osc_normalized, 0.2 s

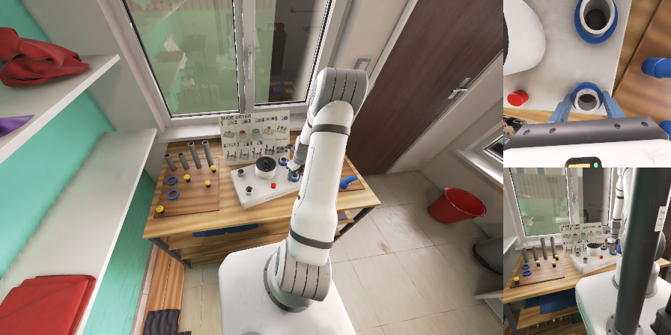R 500 -201 85, 0 0 -100, 34 -94 0, 57. Base. Head -12 49. Camera 0 134 790, 65 -13 -75, -20 -98 0

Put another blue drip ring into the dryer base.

[0.000, 0.000, 0.000, 0.000, 0.000, 0.000, -0.29, 0.000, 0.000, 0.000, 0.000, 0.000]
